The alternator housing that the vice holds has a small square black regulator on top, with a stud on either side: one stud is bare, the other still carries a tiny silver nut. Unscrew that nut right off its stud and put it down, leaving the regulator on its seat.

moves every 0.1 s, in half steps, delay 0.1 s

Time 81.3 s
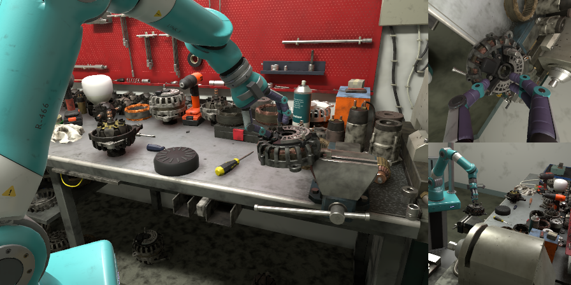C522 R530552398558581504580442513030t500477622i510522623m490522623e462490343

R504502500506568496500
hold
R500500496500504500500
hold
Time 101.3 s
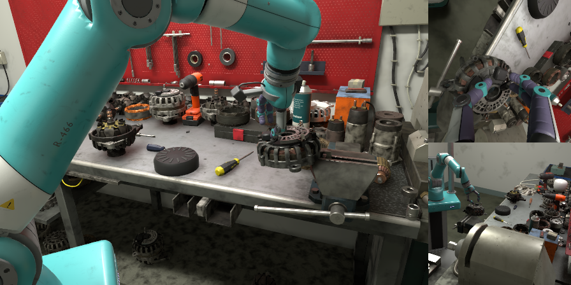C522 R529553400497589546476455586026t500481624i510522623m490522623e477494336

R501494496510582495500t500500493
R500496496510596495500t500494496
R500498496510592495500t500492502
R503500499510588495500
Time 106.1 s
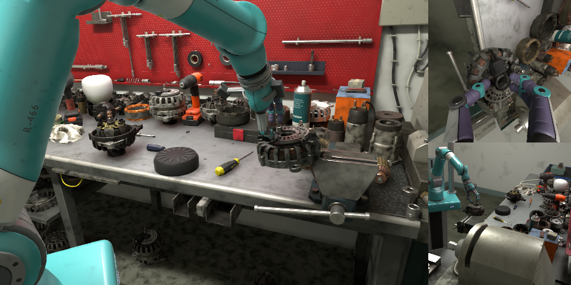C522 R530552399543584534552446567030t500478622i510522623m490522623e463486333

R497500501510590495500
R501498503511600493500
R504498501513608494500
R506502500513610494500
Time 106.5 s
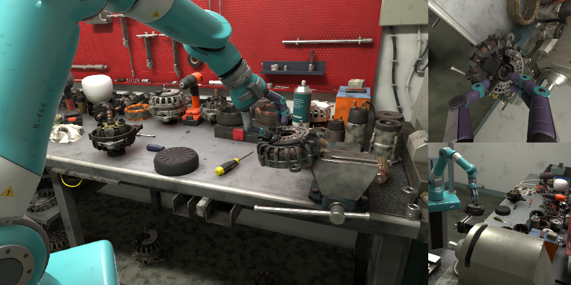C522 R530552399559580506579441518030t500477622i510522623m490522623e461489342

R507504498508590495500
R507504498503546497500
R508502496501512498500
R510500495
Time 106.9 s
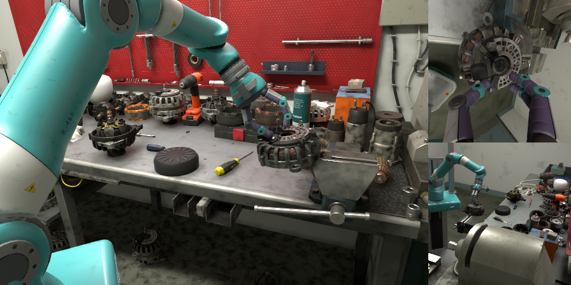C522 R531552398559579484577439483030t500477622i510522623m490522623e464496351

R511500498500500500500
R513500499
R513502499498486499500
R512504502496456500500t500504499
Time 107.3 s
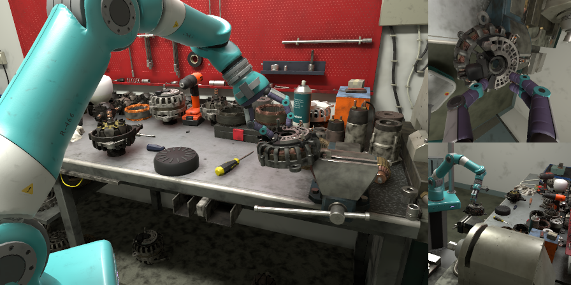C522 R533552398560579486578439487034t500474622i510522623m490522623e465495350

R509506505492434504500t500507499
R508506507492426504500t500510499
R505506508493424502500t500513498
R505506510493424502500t500515498
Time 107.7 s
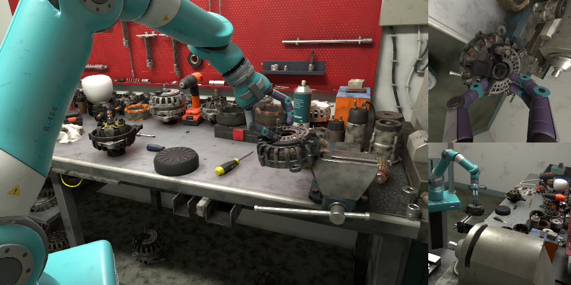C522 R532552400556581516573442536032t500476622i510522623m490522623e463489341

R505504510493424502500t500516497
R505504510493424502500t500516497
R504504512493424502500
R504504512494424500500t500515496
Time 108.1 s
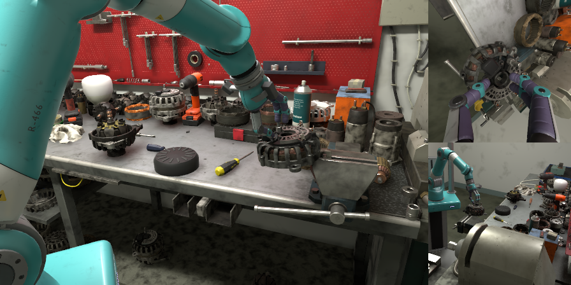C522 R531552401538585538544448573030t500478623i510522623m490522623e464487335

R504504512496424500500t500514495
R501504513495424502500t500513495
R499504515495424502500t500512494
R495504513496422500500t500511494
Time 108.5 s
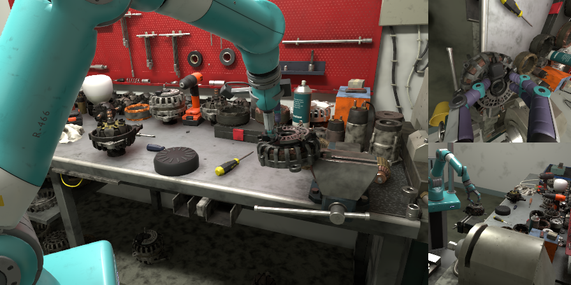C522 R529553401511588547499453588030t500477622i510522623m490522623e471490335

R494504511496422500500t500510495
R495502509495424502500t500510496
R495502507497440503500t500510498
R497500503501468503500t500511500
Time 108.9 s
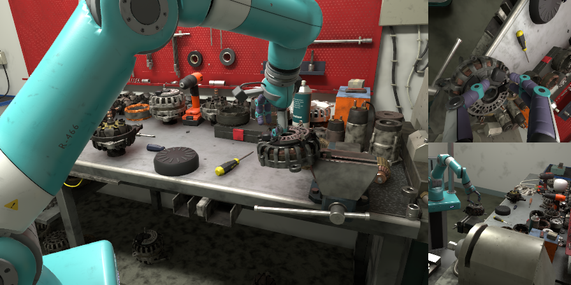C522 R528553401488590542459457580030t500477621i510522623m490522623e481498339

R499498497502492501500t500511501
R502496494503506499500t500510502
R502496494505530498500t500508501
R502494494510568497500t500504500
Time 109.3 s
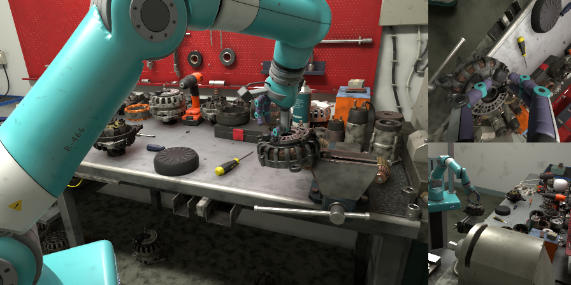C522 R529552400492589544466456583026t500482624i510522623m490522623e479496337

R500494496512594496500t500498498
R499496497510598495500t500494498
R500500500510594495500t500493499
R500500500510588495500
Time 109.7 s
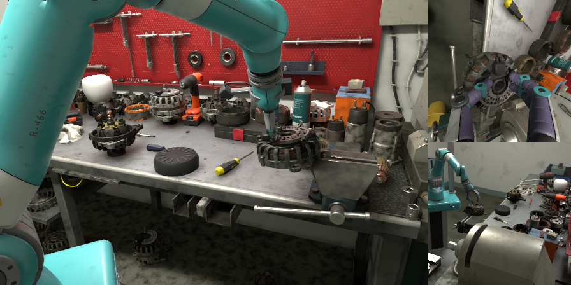C522 R529552399527585544525449583028t500479622i510522623m490522623e466487333

R500498500510586497500
R500498500510588497500
R499500502510590495500
R501500503510592495500
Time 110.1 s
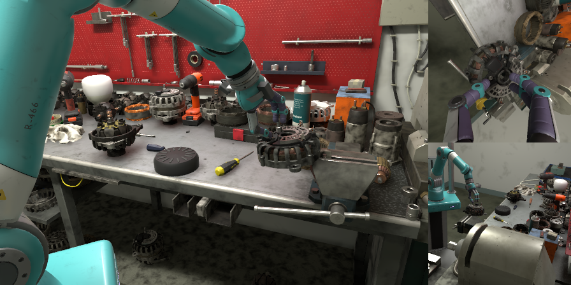C522 R530552399552582523567443548030t500477622i510522623m490522623e461486336

R504502501511600493500
R506502500511600493500
R504502500508564496500
R501502498503524499500
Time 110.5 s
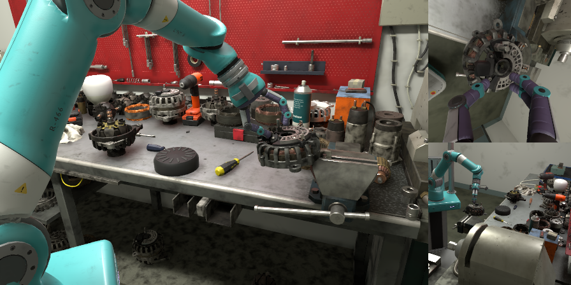C522 R531552399560579492579439495030t500477622i510522623m490522623e463493348

hold
hold
R504500500498498499500
R509500499498496499500
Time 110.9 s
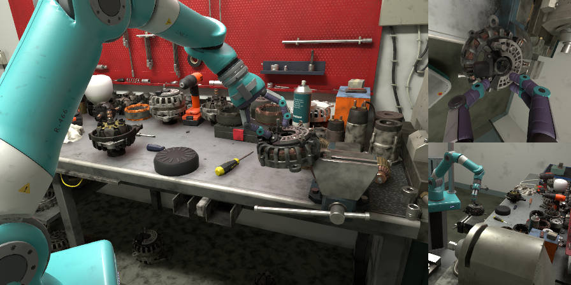C522 R531552398561579491579439494030t500477622i510522623m490522623e463493348

R509500499
R509500499
R511500500
R513502500500494500500
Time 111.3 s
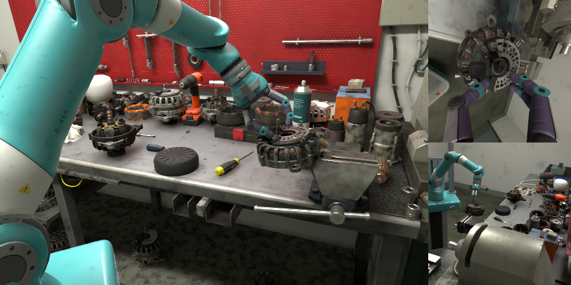C522 R532552398561579491579439495032t500475622i510522623m490522623e464494348

R512502502497472501500t500503500
R509504505495448502500t500506500
R508506507493436502500t500510499
R505506508493432502500t500513499
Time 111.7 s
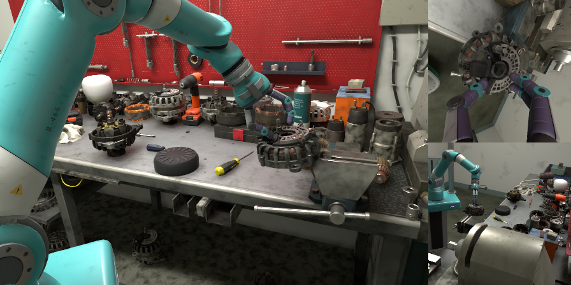C522 R532552399558581511576441528033t500474623i510522623m490522623e463490343

R505506508493432502500t500515498
R505504510493432502500t500516497
R507504511494432500500t500516495
R504504512496432500500t500516494
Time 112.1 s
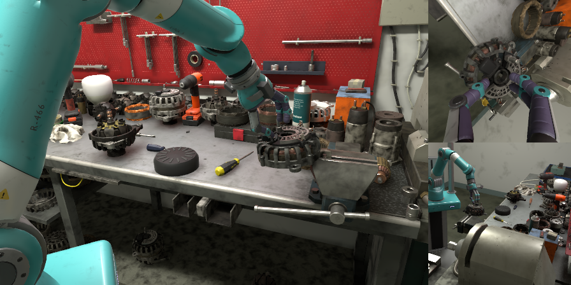C522 R531552400544583533554446565030t500477623i510522623m490522623e463487336

R504504512496432500500t500516493
R504504512496432500500t500515493
R501502513496432500500
R500502513495430502500t500514494
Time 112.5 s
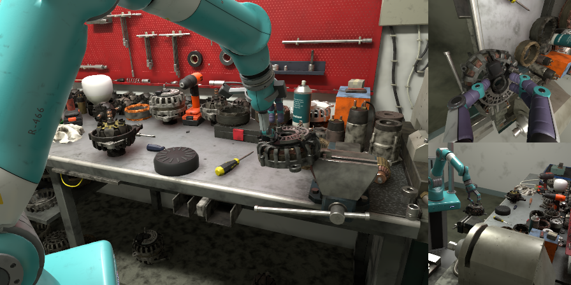C522 R530553401525586544522450584030t500477621i510522623m490522623e468488334

R498502512495430502500t500514496
R496502511496432500500t500514497
R494502511496432500500t500513499
R495502509495436502500t500514500
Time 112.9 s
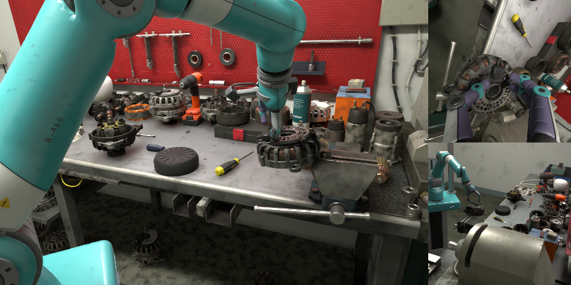C522 R529553401500589546479455587030t500477622i510522623m490522623e476494337

R496502505499460502500t500513500
R499502504502486501500
R500500500502502501500t500510497
R501498498504516501500t500507495
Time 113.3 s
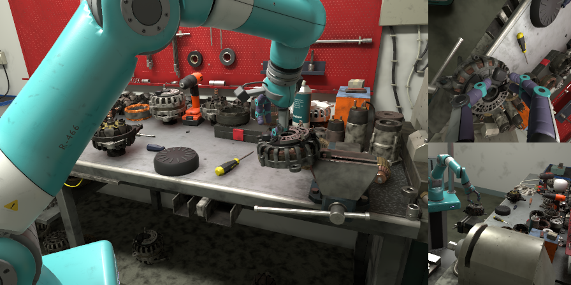C522 R529553400493589544467456583027t500481624i510522623m490522623e479496338

R501496496507552498500t500504494
R500496494510588495500t500498495
R500496494511596493500t500493501
R501498496510592495500t500493503
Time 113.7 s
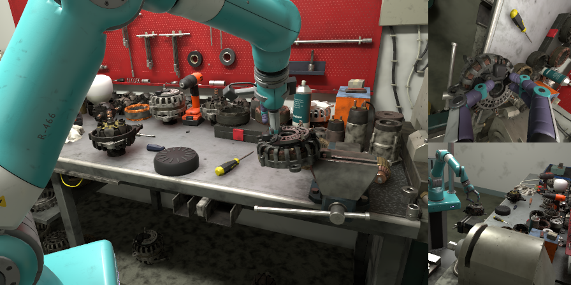C522 R529552399524586545518450585027t500481619i510522623m490522623e468488333

R500500500510588497500
R499500502510586497500
R499498502510586495500t500499501
R499500502510594495500
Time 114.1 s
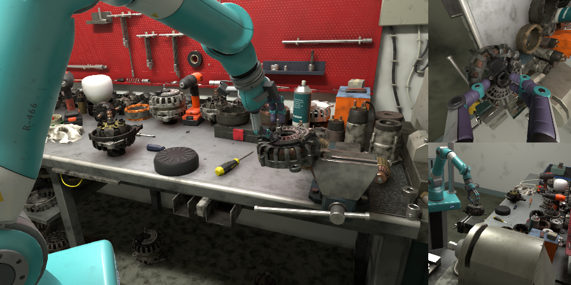C522 R529552399550582526563444553030t500477622i510522623m490522623e461486335

R501500503513602494500
R504500501511606493500
R506502500511606493500
R507504498508574495500
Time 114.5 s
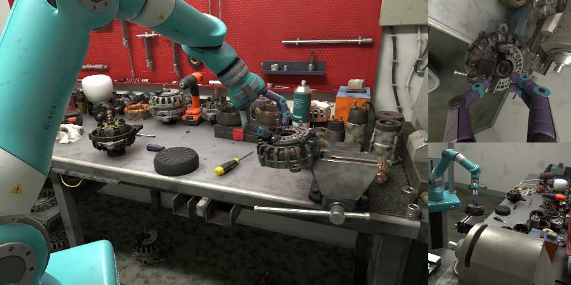C522 R530552398560579493579439497030t500477622i510522623m490522623e463493348

R507504498
R508500495
R510498495500500500500
R511500500
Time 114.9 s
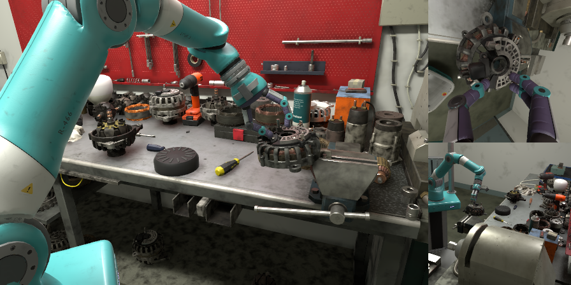C522 R532552398560579486578439486031t500476622i510522623m490522623e464495350

R513502499500498500500
R513502500497478501500t500503500
R511504504493450502500t500506500
R509504505493436502500t500509499
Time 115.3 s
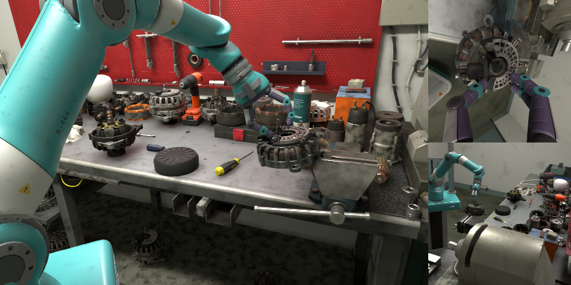C522 R533552399560580495580440502034t500473623i510522623m490522623e464493347

R506506507493434502500t500512499
R505506508493432502500t500515498
R507504509493432502500t500516497
R507504511493430502500t500516496
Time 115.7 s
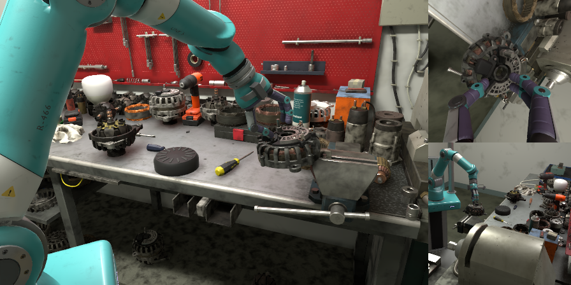C522 R531552400552582522568444547031t500476623i510522623m490522623e462488339

R507504511494430500500t500517494
R505504510496432500500
R504504512496432500500t500516493
R504502512496432500500
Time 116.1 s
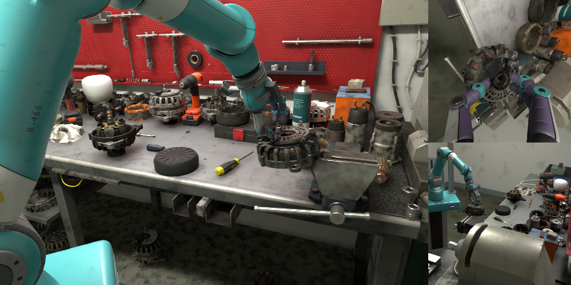C522 R530553401534585540537448577030t500478622i510522623m490522623e465487335

R502502511496432500500t500514494
R500502513496430500500t500513495
R498502512496430500500t500512496
R496502511496432500500t500511498
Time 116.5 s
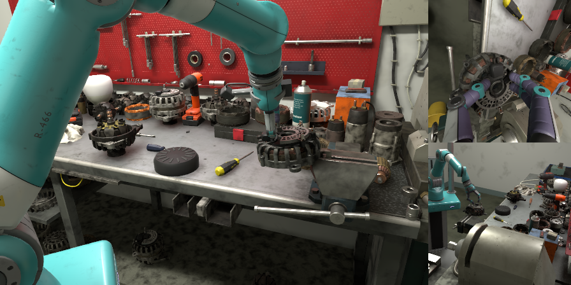C522 R529553401510588547495453588030t500478621i510522623m490522623e472490335

R496502511495434502500t500511499
R497502508497454501500t500511500
R499502502t500511500
R501500498503500499500
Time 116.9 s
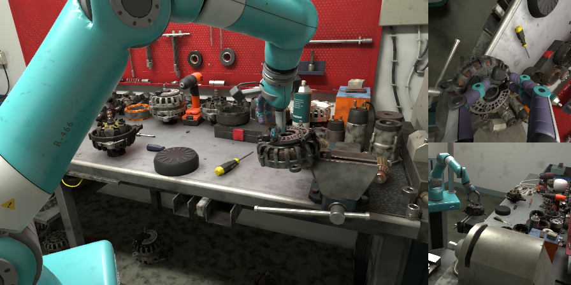C522 R528553401497589545473456586029t500479623i510522623m490522623e477494337

R501498496504512500500t500508499
R502496494507544498500t500505497
R502494494510582497500t500501496
R500494496510596495500t500495498
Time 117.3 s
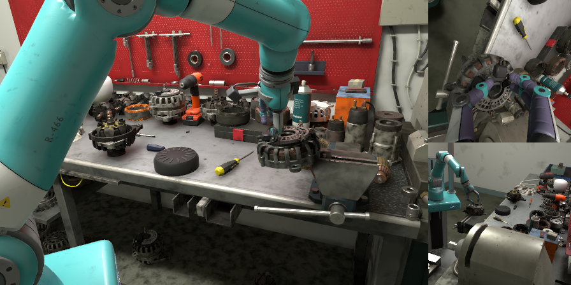C522 R529552400513587547502452588023t500484621i510522623m490522623e470489334

R499498497510592495500t500493501
R500500500510586495500
R500500500510584495500
R497498501510586495500
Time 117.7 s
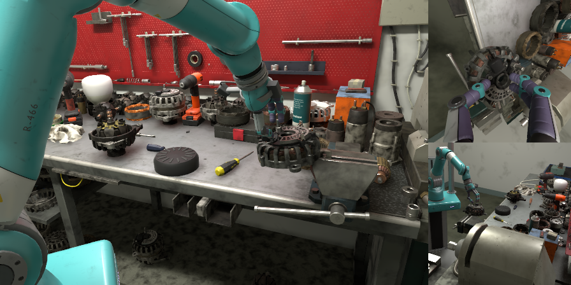C522 R529552399547583531557445561030t500477622i510522623m490522623e462486334

R499498502510592495500
R501500503512602496500
R504502501513608494500
R504502500512610492500
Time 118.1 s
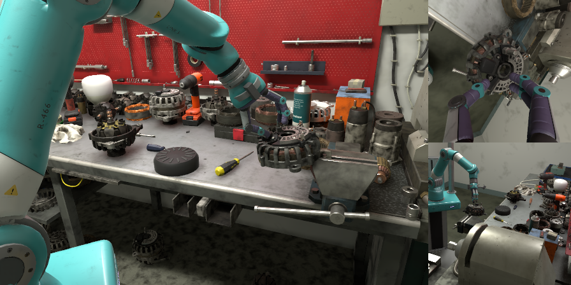C522 R530552399560580500580440509030t500477622i510522623m490522623e462490345

R503502499508582495500
R501504498505538498500
hold
hold
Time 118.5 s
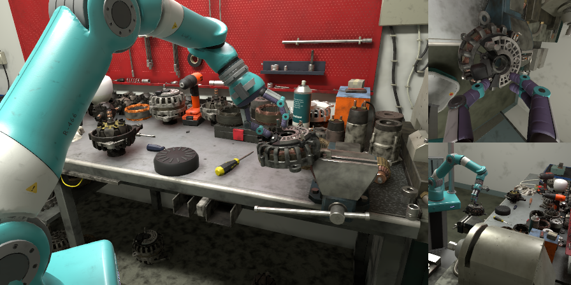C522 R530552398559579481575438477030t500477622i510522623m490522623e464497352

hold
R504500500498498499500
R507500498498496499500
R510500497
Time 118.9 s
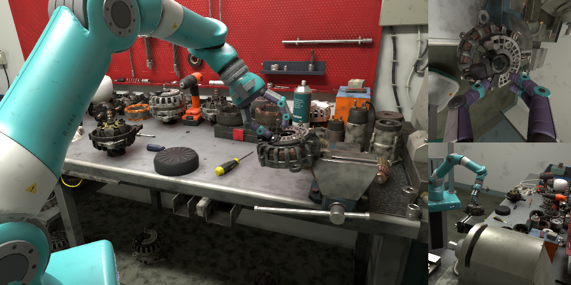C522 R531552398559578482575438479030t500477622i510522623m490522623e464497352

R510500497
R511500498
R514500497500496500500
R513502500497470501500
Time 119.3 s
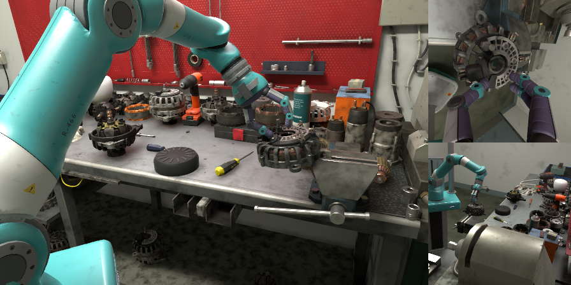C522 R532552398559579483576438480033t500474622i510522623m490522623e465497352

R509504503493444502500t500505500
R509504505491432501500t500508500
R506506507490430503500t500512499
R508506507492428504500t500514499
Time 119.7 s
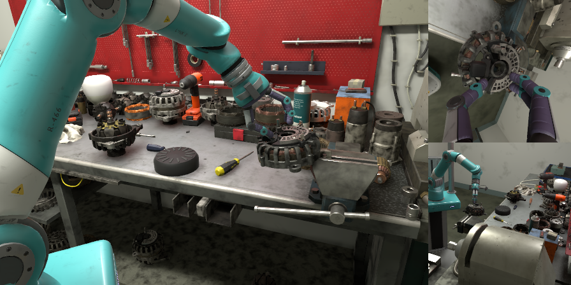C522 R532552399559580509577441525032t500475623i510522623m490522623e463490343

R508504507493428502500t500515497
R507504509493428502500t500516496
R507506511493428502500t500516495
R505504510493428502500t500516494
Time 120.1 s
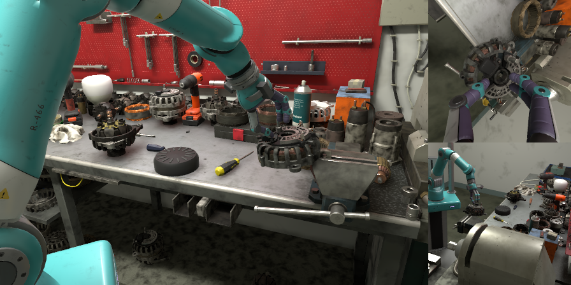C522 R531552400544583533554446564030t500478623i510522623m490522623e463487336

R504504512494428500500
R504502512494428500500t500514494
R502502511494426500500t500513494
R500502513495426502500t500512495
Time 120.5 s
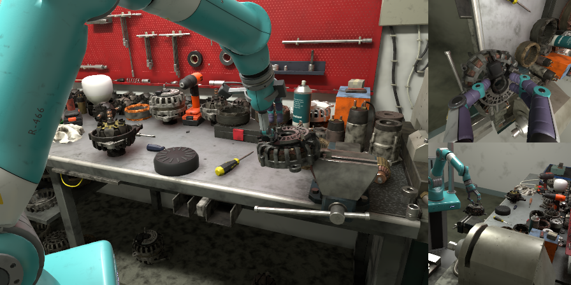C522 R530553401524586544520451585029t500478621i510522623m490522623e468488334

R498502512495428502500
R496502511495428502500t500511497
R495502509495432502500t500511499
R498502506499456502500t500511500
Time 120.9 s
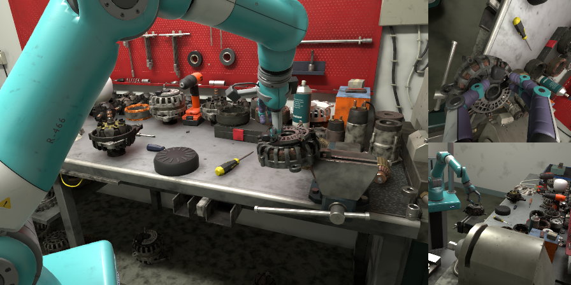C522 R528553401498589545476456586030t500477621i510522623m490522623e477494337

R499500502t500511500
R501498498503502499500t500511500
R501498496503518499500t500509499
R502496494508554496500t500506498
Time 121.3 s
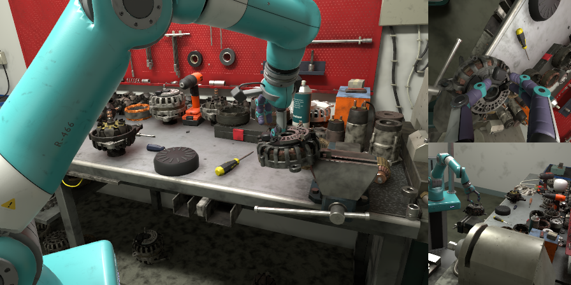C522 R529552400501589546479455587024t500483623i510522623m490522623e476494336

R500494496512588496500t500501497
R498494495512594496500t500494499
R500498496510590495500t500493500
R503502499510586497500t500494501
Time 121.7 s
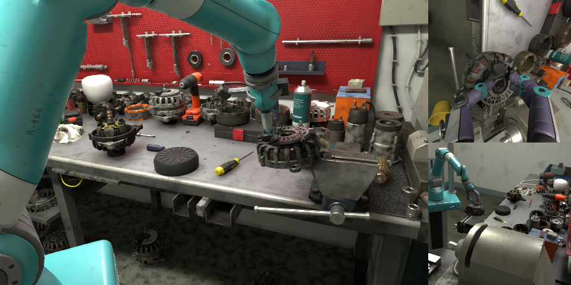C522 R529552399535584541536448577028t500480621i510522623m490522623e464486332

R499500502510582497500
R499498502510582497500
R500498500510590495500
R501500503511602493500
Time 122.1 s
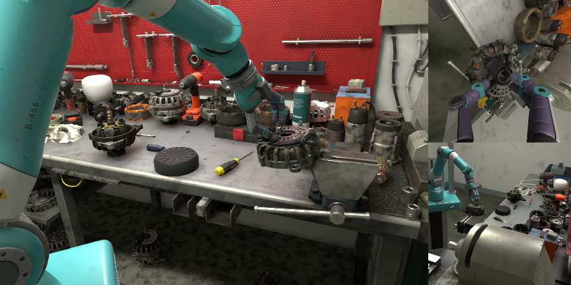C522 R529552399554582521569443544030t500477622i510522623m490522623e460486337

R504502501512610492500
R506504500514610492500
R507504498510578495500
R508502496503534499500
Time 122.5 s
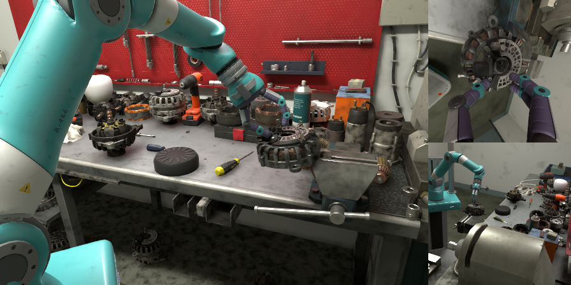C522 R531552398559579483576438481030t500477622i510522623m490522623e464495351

R508500495
R510500497
R510500497
R512500496500498500500
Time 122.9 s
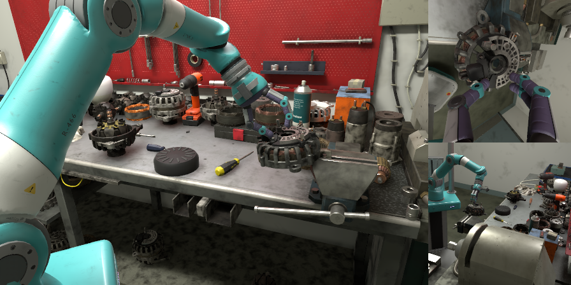C522 R532552398559579482576438481032t500476622i510522623m490522623e465497352

R513502500498478499500t500502500
R511504504495448502500t500505500
R509504505492428504500t500508500
R508504507490424503500t500511499
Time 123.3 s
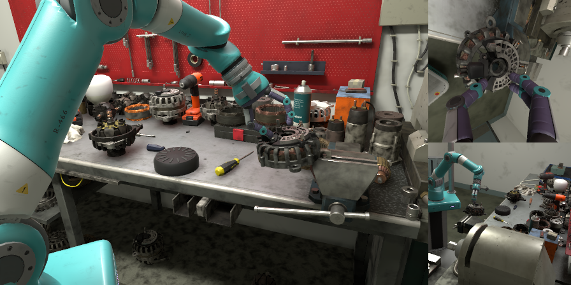C522 R532552399560580503579440514033t500474623i510522623m490522623e463492346

R505506508491424501500t500513499
R505506508493424502500t500515497
R507506511493424502500t500516496
R507504511493424502500t500515495
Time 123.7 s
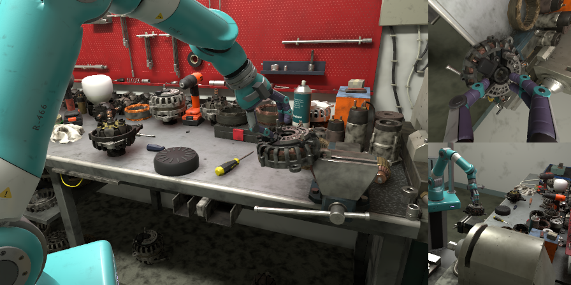C522 R531552400551582526564444553031t500477623i510522623m490522623e463487337

R506504513493424502500t500515494
R504504512493422502500t500514494
R502502511494422500500t500513494
R500502513496422500500t500512495
